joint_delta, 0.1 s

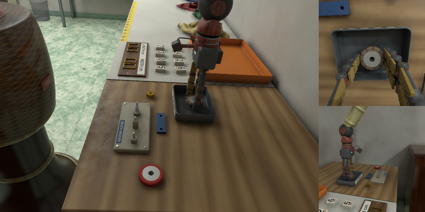R joints -1 39 33 73 0 35 -3, 668 10 800, -2 -1 -100, -7 100 0, 54. Torso joints 263. Camera 561 -575 1204, 0 79 -61, 100 5 6

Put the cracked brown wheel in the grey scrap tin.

R500508505498499486501494
